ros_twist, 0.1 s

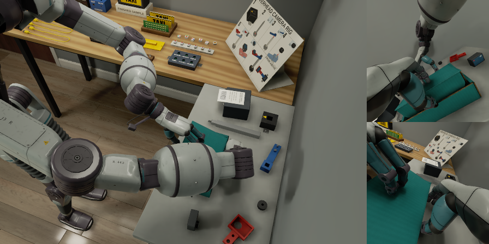R 826 18 52, -20 1 -98, 17 99 -2, 67, tips 20 15 153, 29 102 154, 6 103 154. L 685 26 100, 37 -2 -93, -92 8 -37, 48, tips 21 -22 154, 30 -89 154, 6 -91 154. Base. Camera 833 -576 1008, -17 61 -78, 96 27 0

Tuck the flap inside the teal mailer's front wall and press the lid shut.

right_twist: {linear: {x: 0.000, y: 0.000, z: 0.000}, angular: {x: 0.00, y: 0.00, z: 0.00}}
right_gripper: {position: 0.068}
right_thumb: {thumb_x: 0.000, thumb_y: 0.000, thumb_z: 0.000}
right_index: {index_x: 0.000, index_y: 0.000, index_z: 0.000}
right_middle: {middle_x: 0.000, middle_y: 0.000, middle_z: 0.000}
left_twist: {linear: {x: -0.012, y: 0.003, z: -0.005}, angular: {x: -0.02, y: 0.03, z: 0.04}}
left_gripper: {position: 0.033}
left_thumb: {thumb_x: 0.000, thumb_y: 0.000, thumb_z: 0.000}
left_index: {index_x: 0.000, index_y: 0.000, index_z: 0.000}
left_middle: {middle_x: 0.000, middle_y: 0.000, middle_z: 0.000}
cmd_vel: {linear: {x: 0.000, y: 0.000}, angular: {z: 0.00}}
